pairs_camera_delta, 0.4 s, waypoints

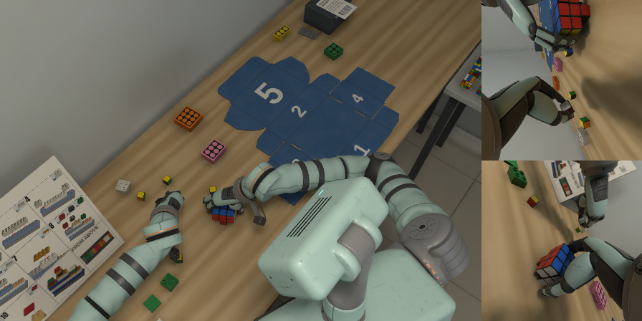R -40 128 1286, 2 45 89, -99 -11 8, 67, tips 13 0 104, 20 80 105, 5 79 105. L -200 107 1260, -55 2 83, -59 69 -41, 6, tips 13 -26 104, 13 -52 106, 6 -38 53. Base. Camera 1185, -1 -54 -84

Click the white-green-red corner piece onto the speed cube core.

R: position x=-1 y=-2 z=+1 rotation rx=-26.2 ry=-3.1 rz=+2.4 grip=-2 thumb thumb_x=+0 thumb_y=+0 thumb_z=+0 index index_x=+0 index_y=-1 index_z=+0 middle middle_x=+0 middle_y=+0 middle_z=+0 | L: position x=+0 y=+0 z=+0 grip=-6 thumb thumb_x=+1 thumb_y=-11 thumb_z=-3 index index_x=+2 index_y=+11 index_z=-3 middle middle_x=+0 middle_y=+0 middle_z=+0 | base forward=+0 left=+0 turn_left=+0.0
